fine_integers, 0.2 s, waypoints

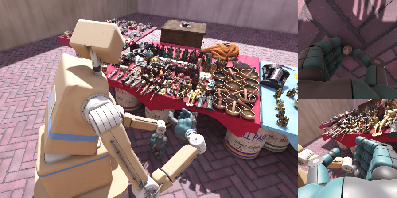R 612 -68 486, 16 98 -14, 92 -19 -35, 49, tips 0 -39 180, 43 36 183, 14 36 183, -14 36 183, -43 36 183. L 564 45 45, -2 1 -100, -65 76 2, 41, tips 0 35 180, 43 -32 184, 14 -32 184, -14 -32 184, -43 -32 184. Camera 80 -767 1207, 35 74 -57, 91 -41 4
61205,-6815,48647,-15693,-9149,-10029,4949,0,-3940,18009,4273,3590,18336,1424,3590,18336,-1425,3590,18336,-4273,3590,18336,56407,4513,4461,10771,-29294,-249,4063,0,3483,18034,4273,-3160,18354,1424,-3160,18354,-1424,-3160,18354,-4273,-3160,18354

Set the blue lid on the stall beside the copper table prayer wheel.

61213,-6818,48634,-15693,-9149,-10029,4954,0,-3972,18005,4273,3600,18329,1424,3600,18329,-1424,3600,18329,-4273,3600,18329,56461,4500,4362,10806,-29266,-290,4109,0,3505,18024,4273,-3211,18332,1424,-3211,18332,-1424,-3211,18332,-4273,-3211,18332
